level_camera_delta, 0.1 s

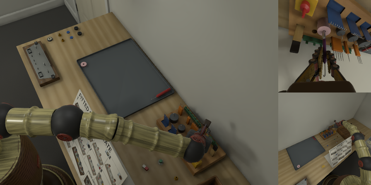R 267 1076 560, 35 71 61, -87 0 49, 10. Base. Camera 1196, -1 81 58, 100 1 0

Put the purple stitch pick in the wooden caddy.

R500503500501500500490 B500500500
